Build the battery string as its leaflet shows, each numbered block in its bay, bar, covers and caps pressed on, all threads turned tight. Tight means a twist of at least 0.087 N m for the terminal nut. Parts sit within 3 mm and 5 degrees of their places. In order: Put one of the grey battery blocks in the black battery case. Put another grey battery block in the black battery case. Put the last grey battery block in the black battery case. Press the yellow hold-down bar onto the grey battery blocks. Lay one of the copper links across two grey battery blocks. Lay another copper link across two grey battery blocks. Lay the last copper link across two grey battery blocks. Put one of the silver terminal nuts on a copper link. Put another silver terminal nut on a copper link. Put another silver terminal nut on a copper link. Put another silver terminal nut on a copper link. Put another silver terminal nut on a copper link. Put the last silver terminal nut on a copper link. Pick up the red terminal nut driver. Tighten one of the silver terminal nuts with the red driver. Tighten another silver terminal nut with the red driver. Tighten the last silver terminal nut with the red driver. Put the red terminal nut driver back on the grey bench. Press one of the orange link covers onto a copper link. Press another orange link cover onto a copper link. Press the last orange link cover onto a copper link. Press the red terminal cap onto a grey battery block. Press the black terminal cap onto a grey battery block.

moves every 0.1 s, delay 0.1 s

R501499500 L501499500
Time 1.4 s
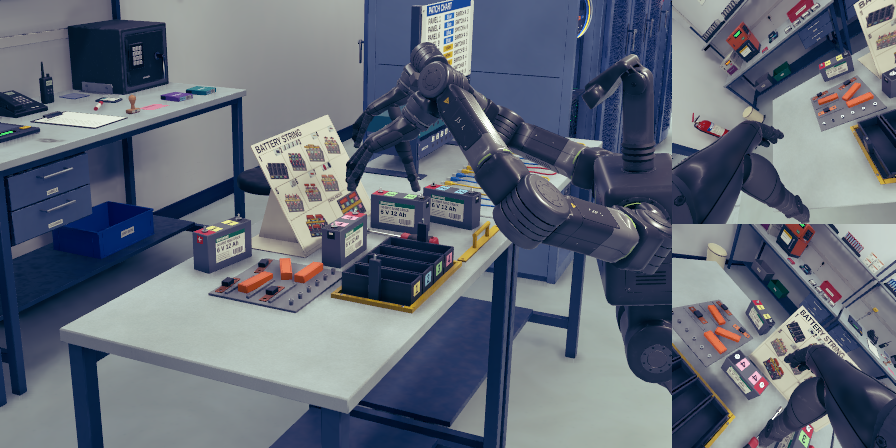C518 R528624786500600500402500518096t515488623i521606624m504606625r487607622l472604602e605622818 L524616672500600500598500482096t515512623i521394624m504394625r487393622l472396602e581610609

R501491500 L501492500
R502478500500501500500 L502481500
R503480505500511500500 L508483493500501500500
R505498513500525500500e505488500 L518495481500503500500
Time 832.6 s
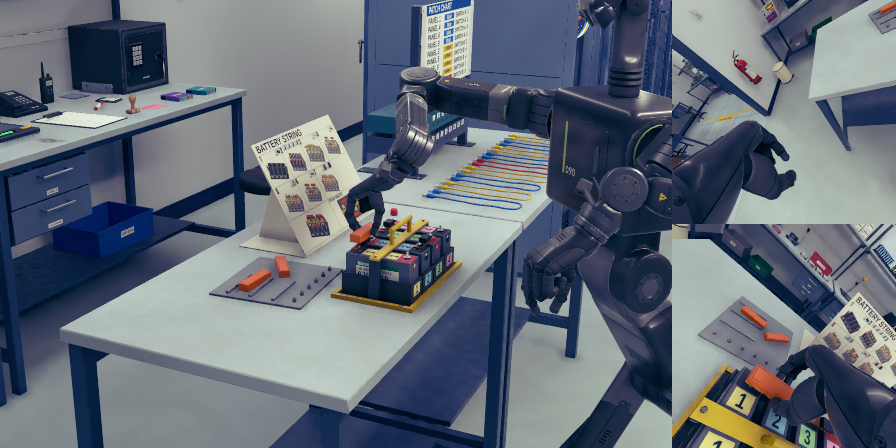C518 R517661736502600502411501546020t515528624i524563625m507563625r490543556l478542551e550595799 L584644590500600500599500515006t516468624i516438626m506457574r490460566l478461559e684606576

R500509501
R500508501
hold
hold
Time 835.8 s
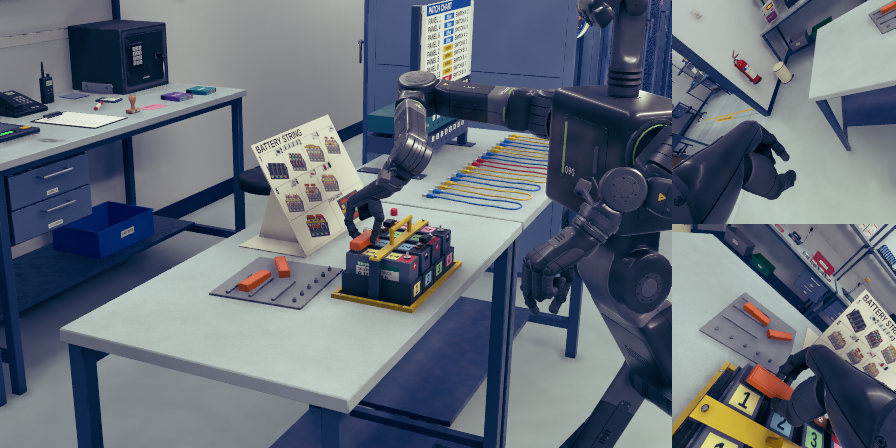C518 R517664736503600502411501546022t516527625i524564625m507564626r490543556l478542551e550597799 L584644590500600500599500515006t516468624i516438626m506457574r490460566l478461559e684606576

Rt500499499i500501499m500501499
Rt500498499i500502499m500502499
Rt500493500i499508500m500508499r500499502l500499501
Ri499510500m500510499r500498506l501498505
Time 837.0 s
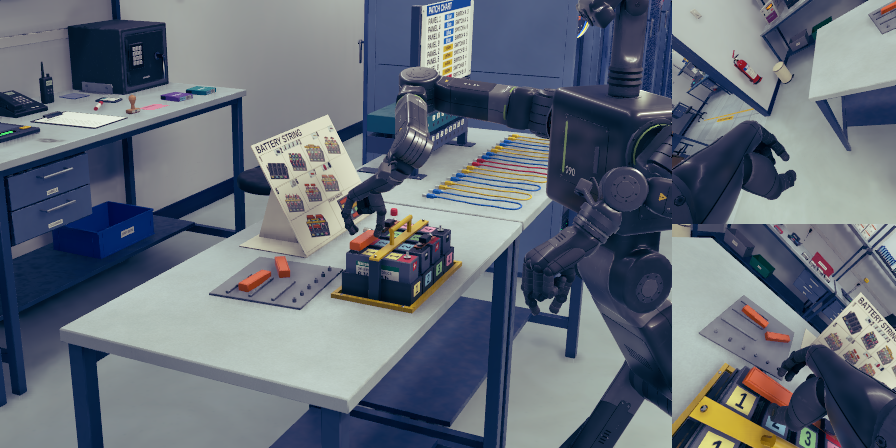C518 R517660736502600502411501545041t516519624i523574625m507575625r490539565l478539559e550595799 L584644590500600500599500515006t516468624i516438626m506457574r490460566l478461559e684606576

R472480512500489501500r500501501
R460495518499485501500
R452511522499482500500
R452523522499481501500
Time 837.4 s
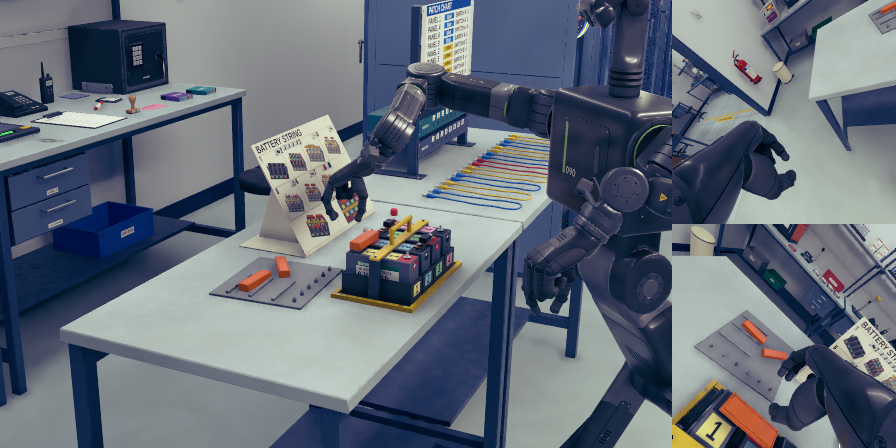C518 R504654741502600502405501530040t515519624i523574625m507575625r490540566l479539559e554593805 L585644590500600500599500515006t516468624i516438626m506457574r490460566l478461559e684606576

R453529521499481501500e505512508
R456531520499483501500e501510502
R457531519499483501500e498509498
R458530517499483502500
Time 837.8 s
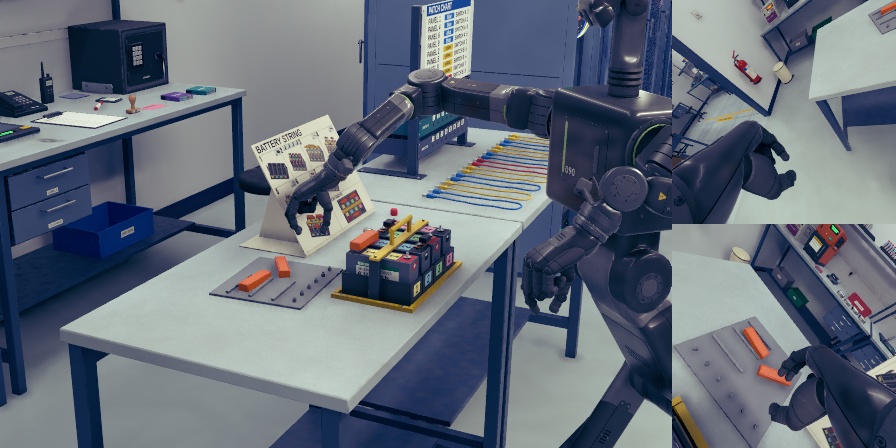C518 R485666750502600501400502504040t515520624i523574625m507575625r490540566l479539559e557597809 L584644590500600500599500515006t516468624i516438626m506457574r490460566l478461559e684606576

R463525515499486502500
R473519512499490501500
R484512507499493501500
R493505503
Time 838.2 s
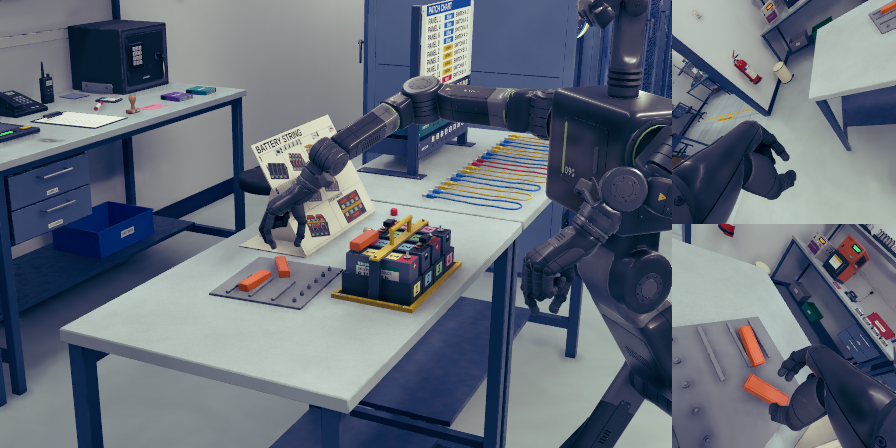C518 R471676755501600500401501485040t515520624i523574625m507575625r490540566l479539560e554601805 L584644590500600500599500515006t516468624i516438626m506457574r490460566l478461559e684606576

hold
hold
hold
hold
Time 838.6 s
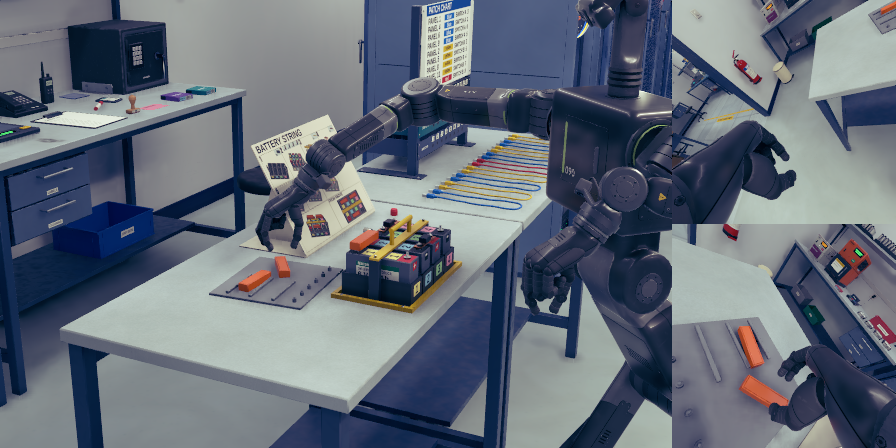C518 R470676756500600500401500484040t515520624i523574625m507575625r490540566l479539559e554602805 L584644590500600500599500515006t516468624i516438626m506457574r490460566l478461559e684606576

hold
R501500500
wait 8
R500506500t500499500i500501500m500501500
R500513499
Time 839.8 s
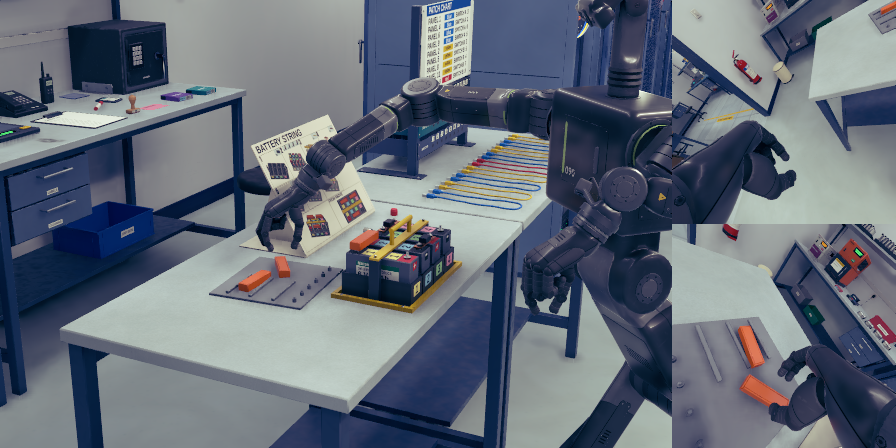C518 R470677756500600500401500484040t515520624i523574625m507575625r490540566l479539559e554602805 L584644590500600500599500515006t516468624i516438626m506457574r490460566l478461559e684606576

R500517499
R500516500
R500514501
R501512500
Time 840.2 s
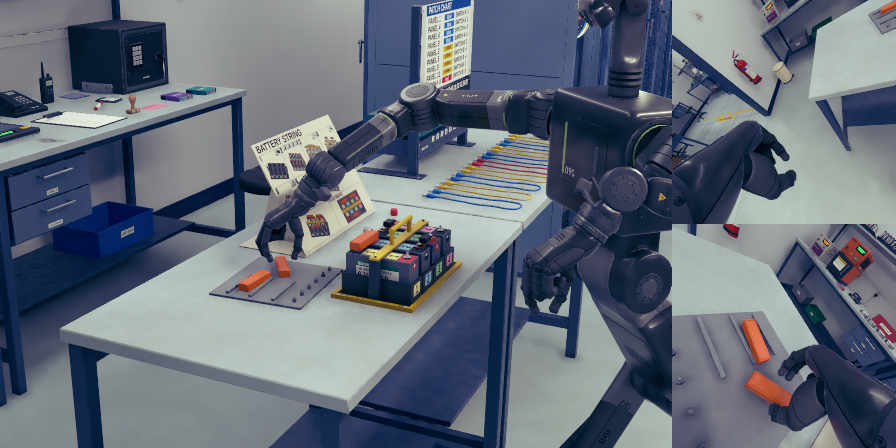C518 R470684755500600500401500484042t515519624i523575625m507576625r490540566l479539559e553605803 L584644590500600500599500515006t516468624i516438626m506457574r490460566l478461559e684606576

R501511500
R500510500
R500506501
hold
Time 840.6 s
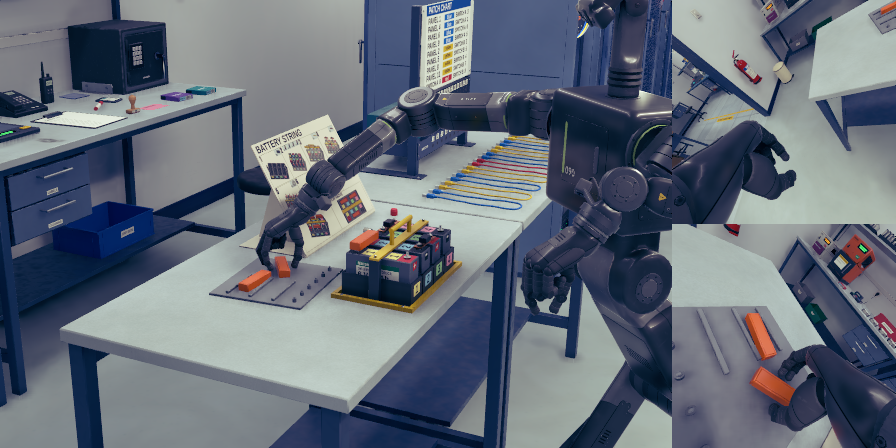C518 R470689755500600500401500484042t515519624i523575625m507576625r490540566l479539559e552608802 L584644590500600500599500515006t516468624i516438626m506457574r490460566l478461559e684606576

hold
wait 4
R500498500
hold
hold
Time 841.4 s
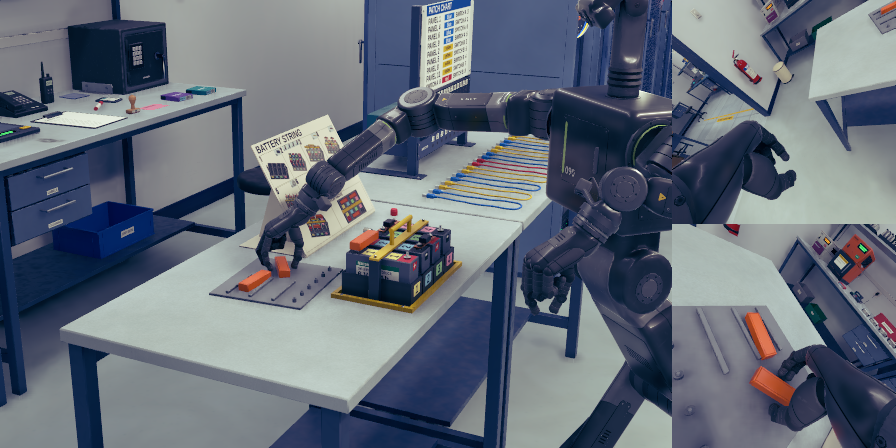C518 R470689755500600500401500484042t515519624i523575625m507576625r490540566l479539559e552608802 L584644590500600500599500515006t516468624i516438626m506457574r490460566l478461559e684606576

hold
Rt500505500i500496500m500495500
hold
Rt500505500i500496500m500495500
Rt500504500i500496500m500495500
Rt500504500i500496500m500495500
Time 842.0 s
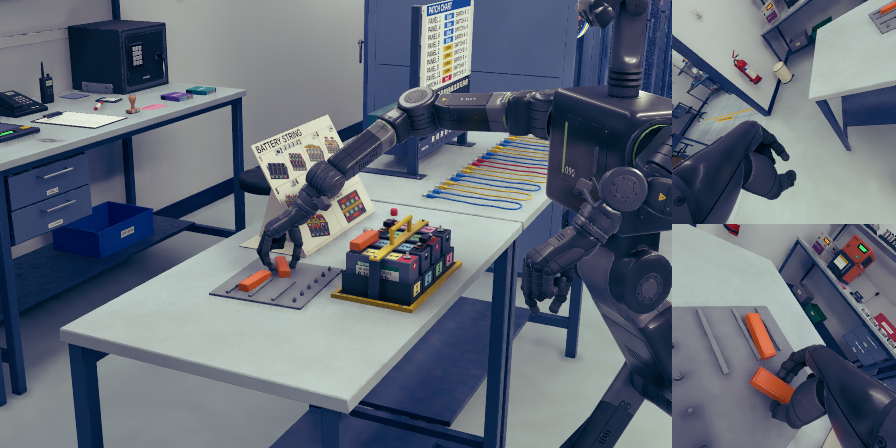C518 R470689755500600500401500484033t515523624i523571625m507571625r490540566l479539559e552608802 L584644590500600500599500515006t516468624i516438626m506457574r490460566l478461559e684606576

Rt500504500i500496500m500495500
Rt500504500i500496500m500495500
Rt500504500i500496500m500495500
Rt500499500i500496500m499500500
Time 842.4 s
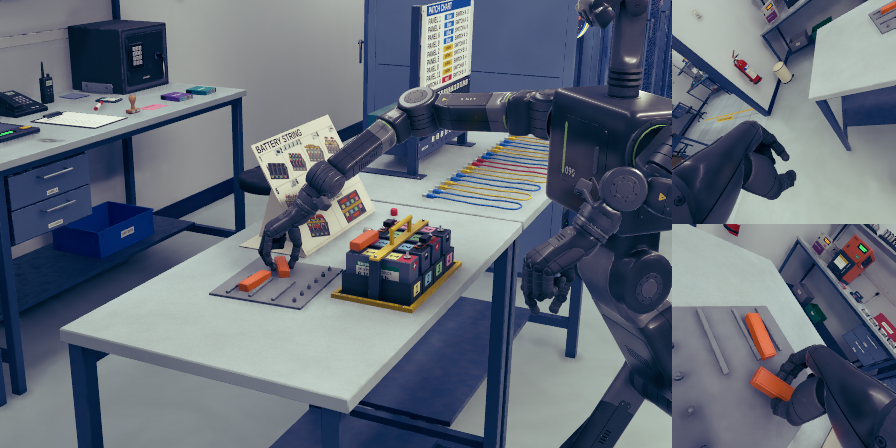C518 R470689755500600500401500484024t515527625i523566625m507565626r490540566l479539559e552608802 L584644590500600500599500515006t516468624i516438626m506457574r490460566l478461559e684606576

Rt500504499i500499500m499498499
Rt501513497i500497499m499494498r500500498l500500498
Rt502521494i499493498m500490497r500500497l501500497
Rt502522493i499491497m500489496
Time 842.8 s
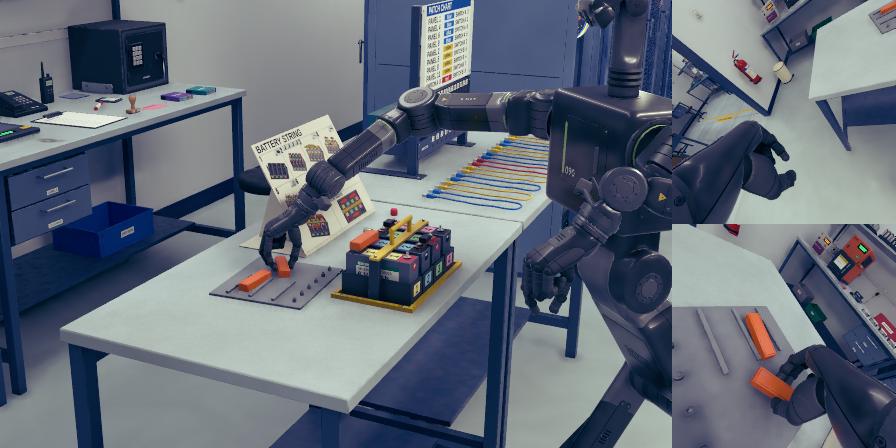C518 R470689755500600500401500484022t515528624i524565625m506564626r490540565l478539558e552608802 L584644590500600500599500515006t516468624i516438626m506457574r490460566l478461559e684606576

Rt502522493i499490497m500488495r500500497l501501497
Rr500500497
Rl500500498
Ri498490497r500500497l500500498
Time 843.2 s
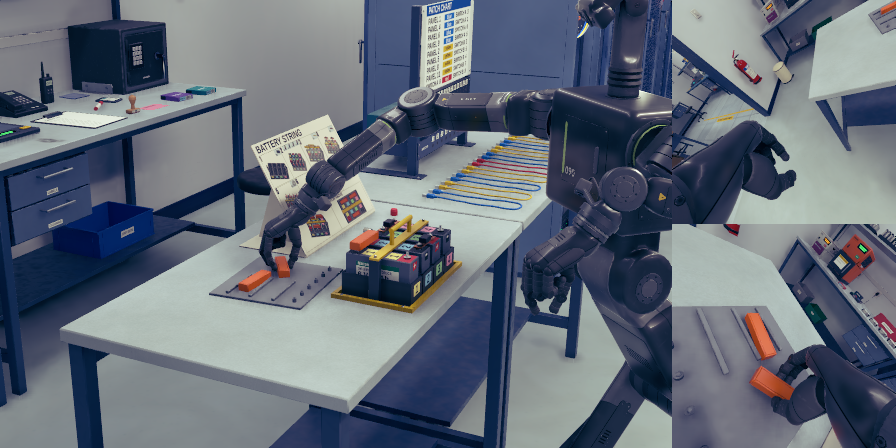C518 R470689755500600500401500484020t515529624i524564625m507564625r490540561l479540555e552608802 L584644590500600500599500515006t516468624i516438626m506457574r490460566l478461559e684606576

R501492501
R501479501500499500500r500501497l500501498e502488505
R507470501500493500500
R517471502500481500500
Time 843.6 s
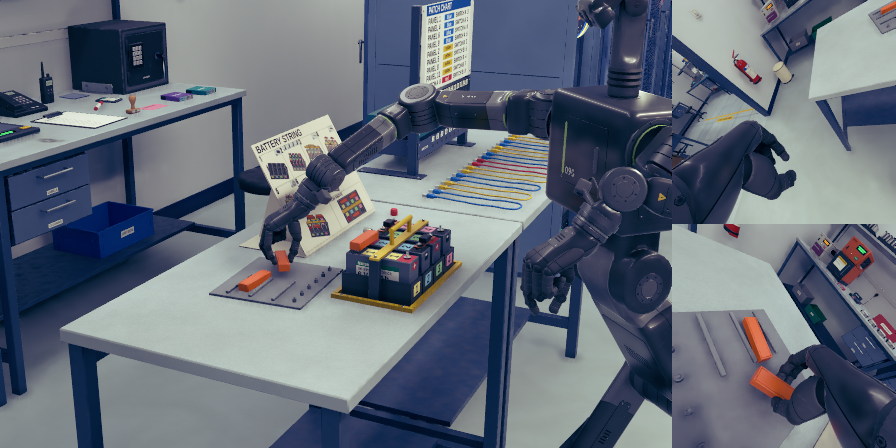C518 R470683755500600500402500482020t515529624i523564625m507564625r490541558l479540553e553606803 L584644590500600500599500515006t516468624i516438626m506457574r490460566l478461559e684606576

R525475505500472500500r499501498l500501498
R528480505500469500500
R529483505500467499500
R529484505500466499500r500502499
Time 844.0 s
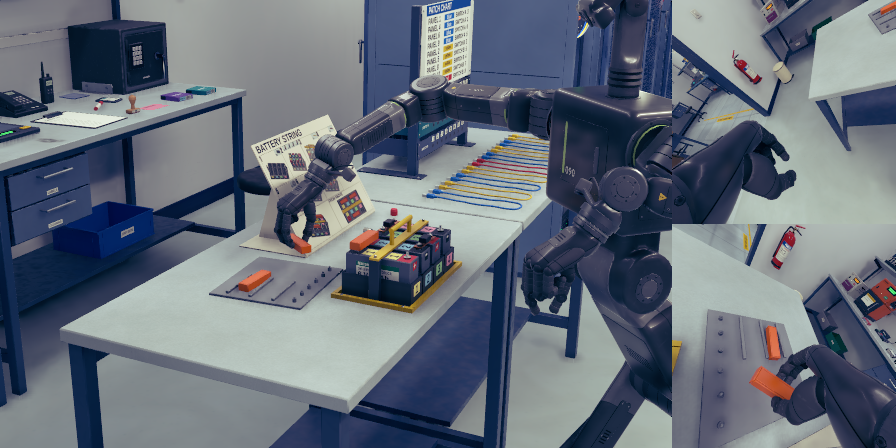C518 R480674757500600501415500447020t515529624i523564625m507564625r490542556l478542551e560602813 L584644590500600500599500515006t516468624i516438626m506457574r490460566l478461559e684606576

R530485504499466499500
R530486504499467499500
R529485504500466500500
R529485504500466500500e505497505
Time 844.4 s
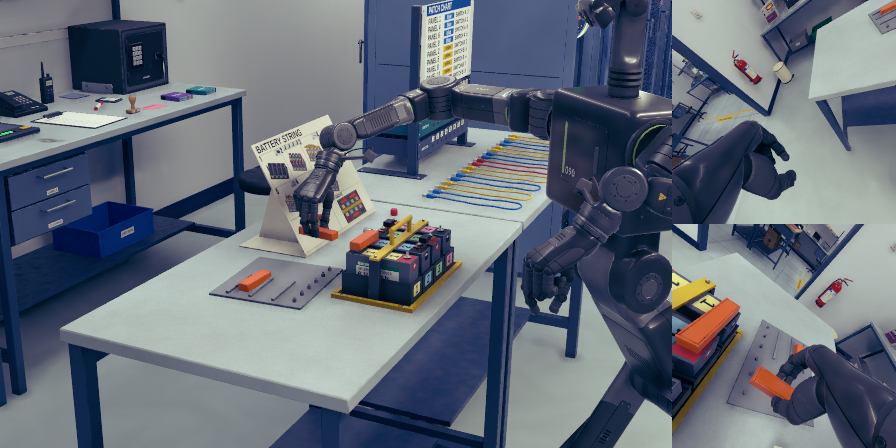C518 R493668759500600500450500413020t515529624i523564625m507564625r490543555l478542551e566603819 L584644590500600500599500515006t516468624i516438626m506457574r490460566l478461559e684606576

R529485504500467499500
R529484504500467499500
R529486505500467499500
R529486505500467499500
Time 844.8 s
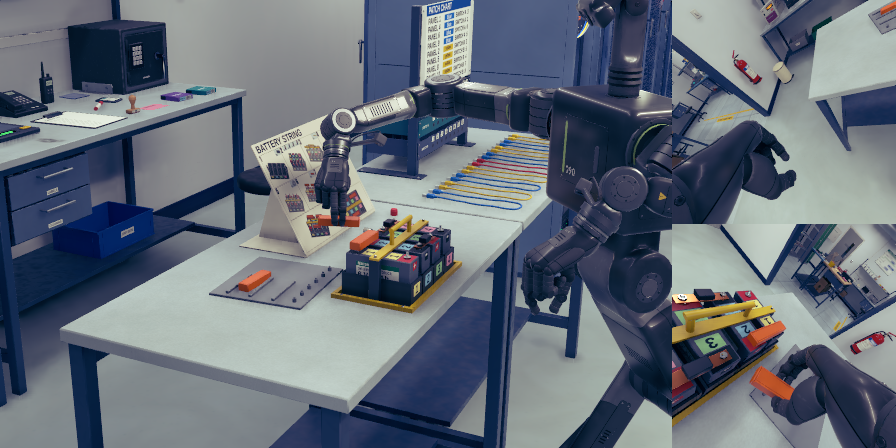C518 R505661760499600501496501400020t515529624i523564625m507564625r490543555l478542551e569602821 L584644590500600500599500515006t516468624i516438626m506457574r490460566l478461559e684606576

R530486504500467499500
R530486504500466499500
R529489504501466499500
R529493504501466499500e496496497
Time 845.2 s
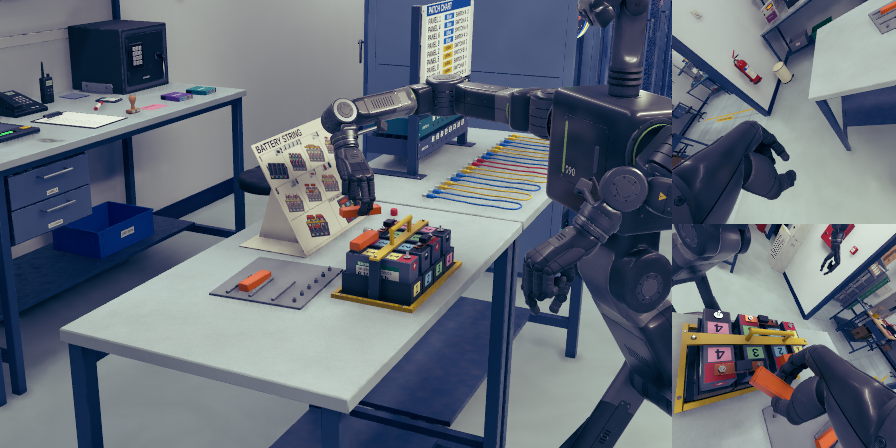C518 R517656762499600500543500410020t515529624i523564625m507564625r490543555l478542551e569601822 L584644590500600500599500515006t516468624i516438626m506457574r490460566l478461559e684606576

R529498504501467499500e496496497
R529500504500467499500
R525505504500472499500
R518510503501479499500
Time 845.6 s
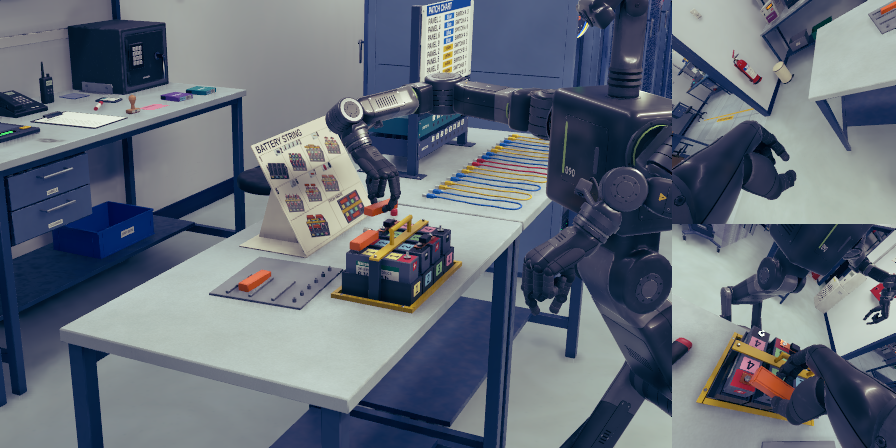C518 R529655764499600500579501439020t515529624i523564625m507564625r490543555l478542551e568600821 L584644590500600500599500516006t516468624i516438626m506457574r490460566l478461559e684606576

R509511502501488499500
R503506500
hold
hold
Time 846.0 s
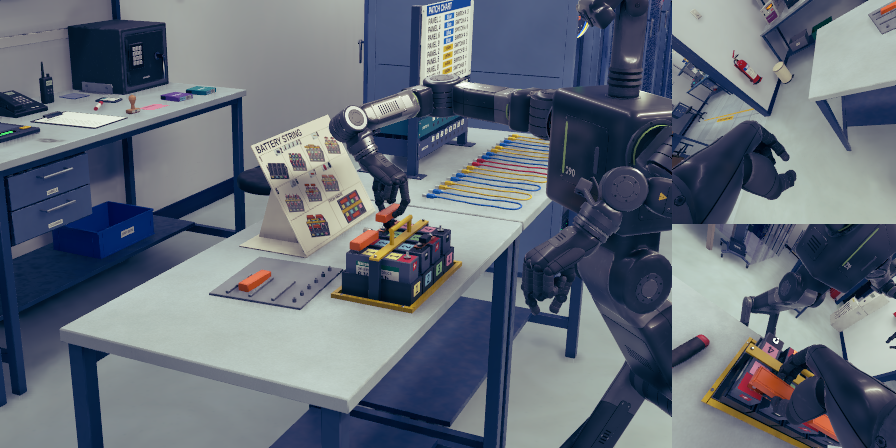C518 R533658765500600500588500452020t515529624i523564625m507564625r490543555l478542551e567601820 L584644590500600500599500515006t516468624i516438626m506457574r490460566l478461559e684606576

hold
hold
hold
R500500500
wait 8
R499504500497499499500
R499508501495499499500
R499509501496499499500t501521493
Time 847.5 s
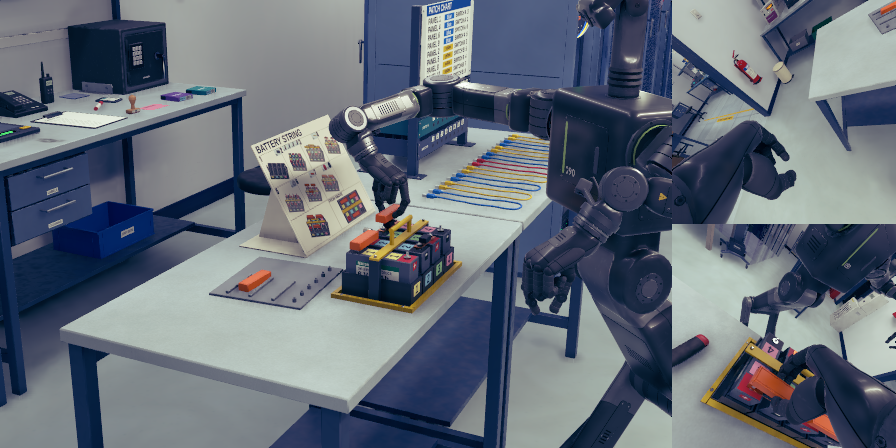C518 R533659764500600499588499452020t515529624i523564625m507564625r490543555l478542551e567602820 L584644590500600500599500515006t516468624i516438626m506457574r490460566l478461559e684606576

R500509501
R500509500
R500508500
R500504500
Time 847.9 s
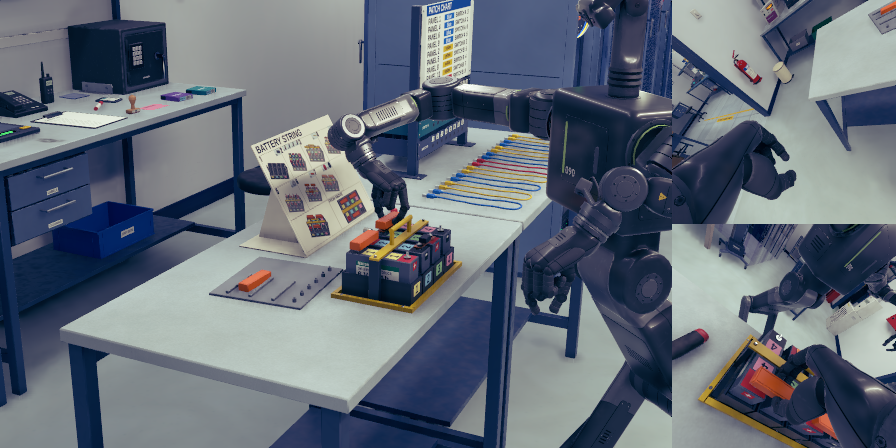C518 R532663765501600496588497453020t515529624i523564625m507564625r490543555l478542551e567603820 L584644590500600500599500515006t516468624i516438626m506457574r490460566l478461559e684606576

hold
R500501500
hold
Rt502525491i499488496m499486494
R500503500t503536484i498482493m498481491r500500501l500500501
R500506500t504537483
R500508500t504537483m499480491
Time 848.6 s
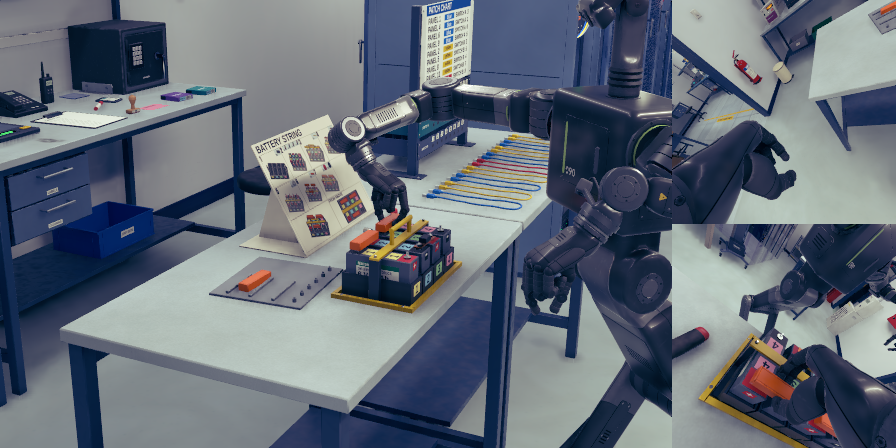C518 R532664765501600496588497453020t515529624i524564625m506564625r490543556l478542551e567604820 L584644590500600500599500515006t516468624i516438626m506457574r490460566l478461559e684606576

R500510500r500500499
R500512500
R500514500t505538482m499481491l500500499
hold
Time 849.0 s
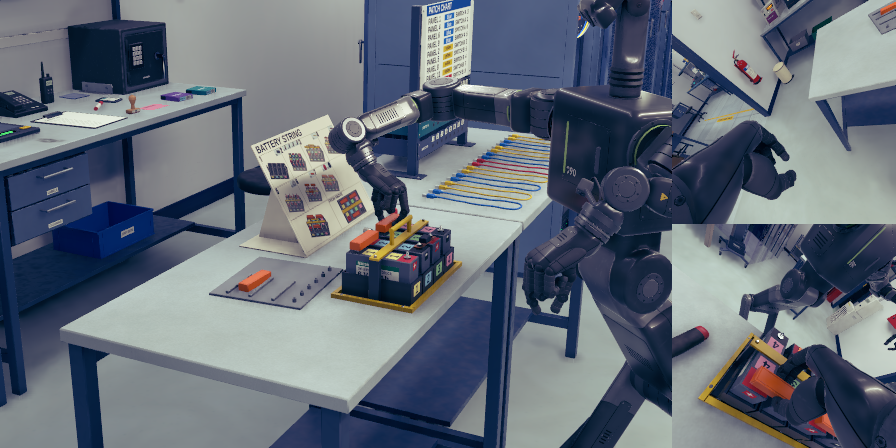C518 R532665765500600495588497453019t515529624i524563624m507563625r490543556l478542551e567604820 L585644590500600500599500515006t516468624i516438626m506457574r490460566l478461559e684606576

hold
hold
R499510500
R500507500
R500504500
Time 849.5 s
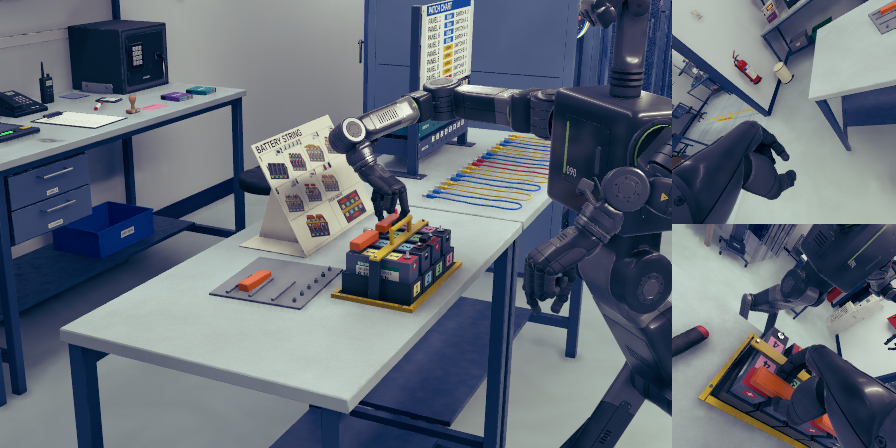C518 R532665764500600495588497453019t515529624i524563624m507563625r490543555l478542551e567604820 L585644590500600500599500515006t516468624i516438626m506457574r490460566l478461559e684606576

R500501500
R500498500
R500496500
R500496500
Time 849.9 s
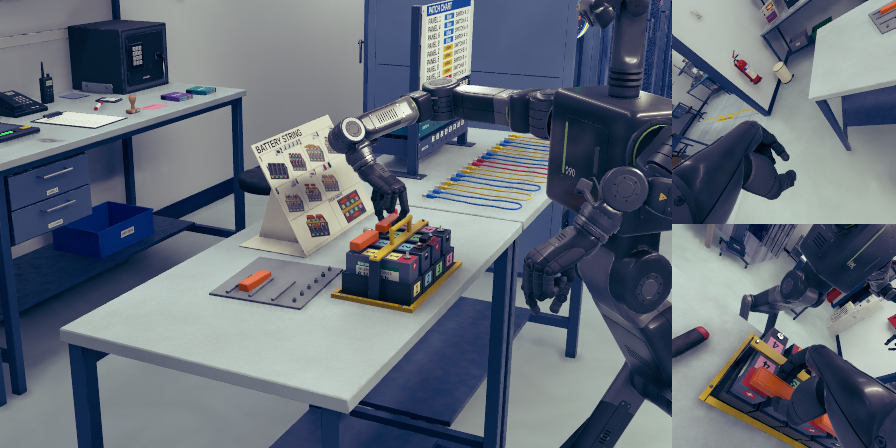C518 R532665764501600496588497453019t515529624i524563625m507563625r490543555l478542551e567604820 L584644590500600500599500515006t516468624i516438626m506457574r490460566l478461559e684606576

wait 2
Rt502520494i498491498m499490496
Rt500499500i500499500m500499500
Ri500501500m500501500
Rt500499500i500501500m500501500
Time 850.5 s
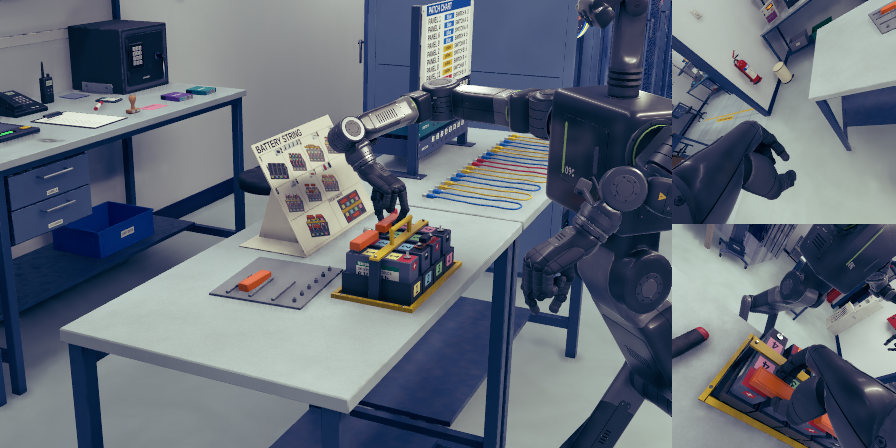C518 R532664764501600496588497453022t515527624i525565625m508565626r490543555l478542551e567604820 L584644590500600500599500515006t516468624i516438626m506457574r490460566l478461559e684606576

Rt500499499i500502499m500502499
Rt500498499i500502499m500502499
Rt500492500i500509500m500508500r500499504l501499503
Rm499508500
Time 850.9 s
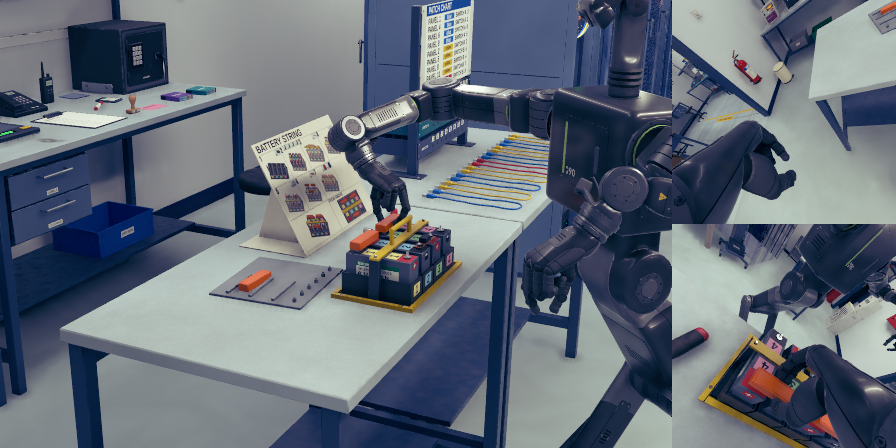C518 R532664764501600496588497453027t515525624i525567624m508567625r490543556l478542551e567604820 L584644590500600500599500515006t516468624i516438626m506457574r490460566l478461559e684606576

Rt500495501i499505501r500498507l501498506
Rr500499503l500499503
Rr500500502
Rr500500502l500500502
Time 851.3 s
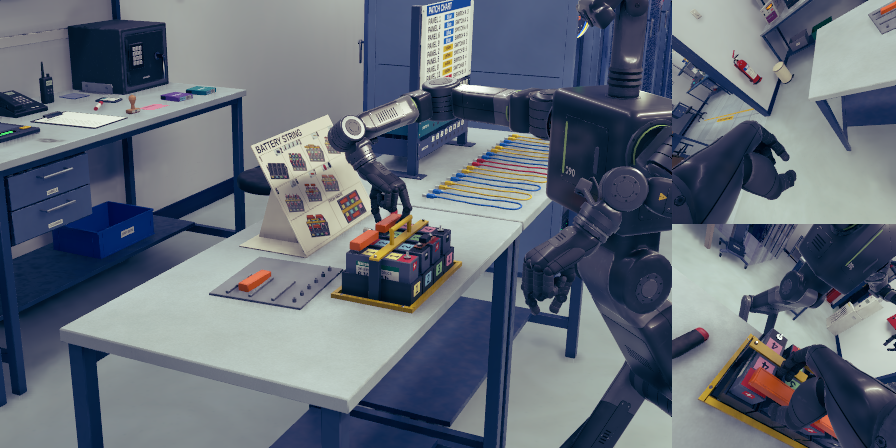C518 R532664764501600496588497453040t515519625i524574625m507574625r490541562l478540556e567604820 L584644590500600500599500515006t516468624i516438626m506457574r490460566l478461559e684606576

R500492500
R500479500e499491500
R494473497500507500500r500500502l501500502
R484475493501519500500
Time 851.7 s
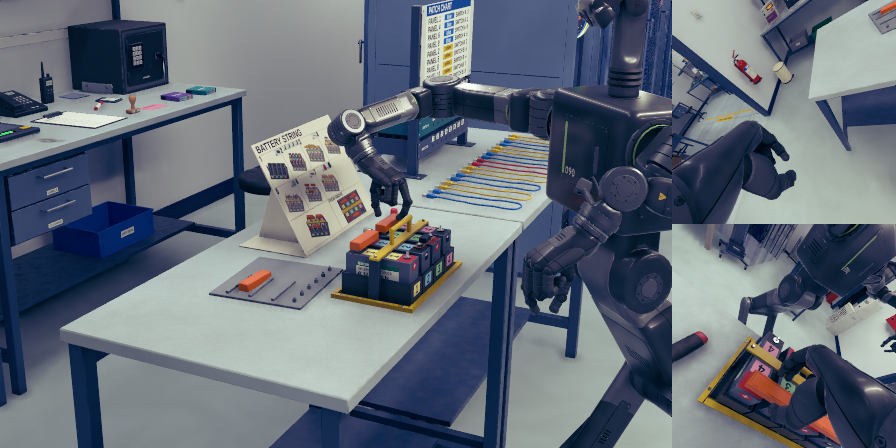C518 R532658764501600496588497452040t515519625i524574626m507575625r490541564l478540558e567602820 L584644590500600500599500515006t516468624i516438626m506457574r490460566l478461559e684606576

R476484490501530500500
R470493488500536500500r500499501
R469499488500537500500
R468501488500538500500
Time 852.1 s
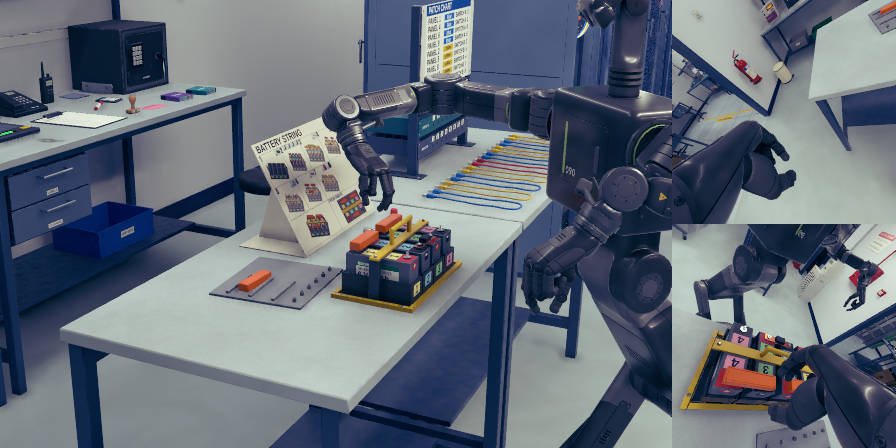C518 R522653760500600496559497419040t515519625i524574626m507575625r490540566l479539559e567600821 L584644590500600500599500515006t516468624i516438626m506457574r490460566l478461559e684606576

R469501487500538500500
R468501487500539500500e502497502
R469501487500539501500e500495501
R468501487500539501500
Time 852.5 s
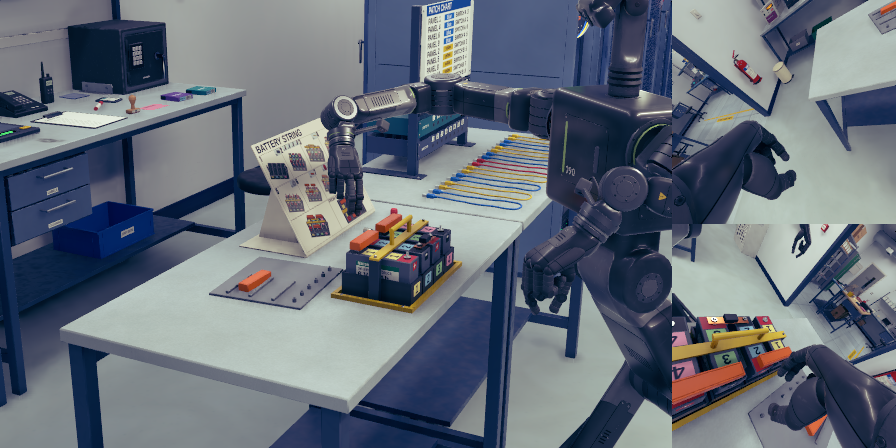C518 R508653755499600498508498400040t515519625i524574626m507575625r490540566l479539559e568601821 L584644590500600500599500515006t516468624i516438626m506457574r490460566l478461559e684606576

R468501487500539501500
R468500486500539500500
R468501486500538500500
R469501486500538501500e488490487
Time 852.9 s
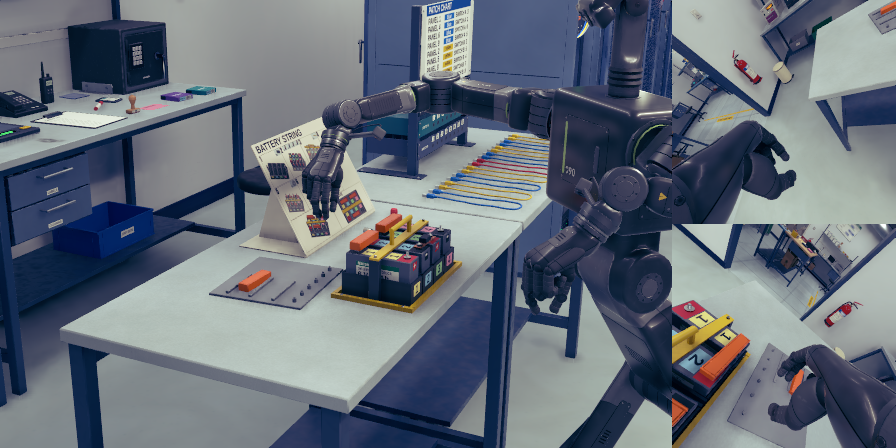C518 R495654749499600499453499412040t515519625i524574626m507575625r490540566l479539559e566599819 L584644590500600500599500515006t516468624i516438626m506457574r490460566l478461559e684606576

R469501486500538501500
R469500486500538501500
R468501487501539500500
R468501487501539500500
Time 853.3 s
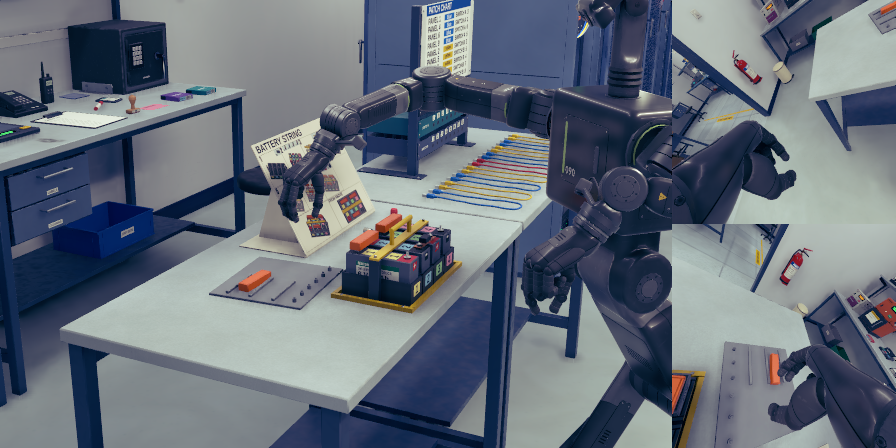C518 R482655744499600500414499449040t515519625i524574626m507575625r490540566l479539559e560595812 L584644590500600500599500515006t516468624i516438626m506457574r490460566l478461559e684606576

R468502487500539500500
R468502487500539501500e474496455
R468501487501539501500e474496447
R468500487501539500500e477498441
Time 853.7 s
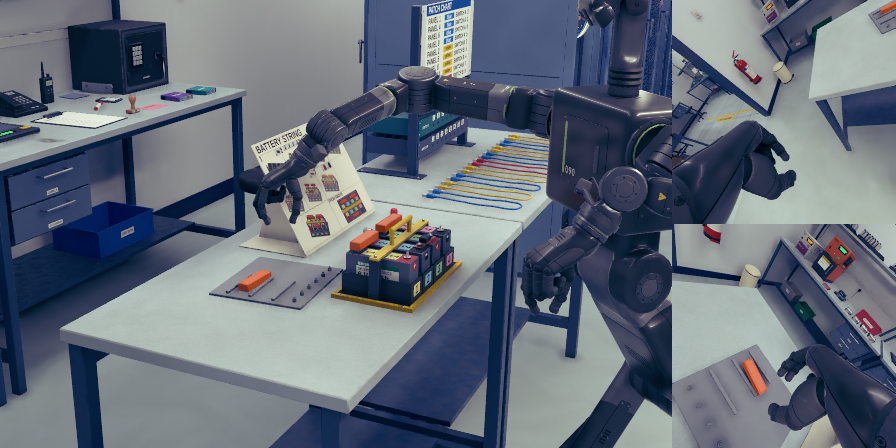C518 R468655738500600500400500503040t515519625i524574626m507575625r490540566l479539559e549594797 L584644590500600500599500515006t516468624i516438626m506457574r490460566l478461559e684606576

R472501488500535500500
R478501491501528501500
R486501495501519501500
hold
